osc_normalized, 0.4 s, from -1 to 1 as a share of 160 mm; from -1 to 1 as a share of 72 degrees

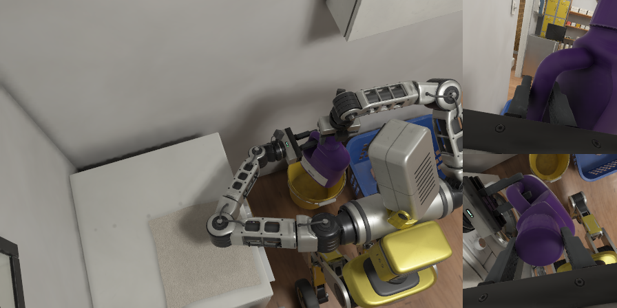R 312 93 213, 0 -1 -100, -16 -99 1, 57. L 378 103 103, 4 -100 2, -100 -4 -1, 24. Camera -172 550 1475, 39 -11 -92, -30 -95 -2

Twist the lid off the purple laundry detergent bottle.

[0.000, 0.001, 0.010, -0.009, -0.002, 0.643, 0.15, 0.000, 0.000, 0.000, 0.000, 0.000, 0.000, 1.00]
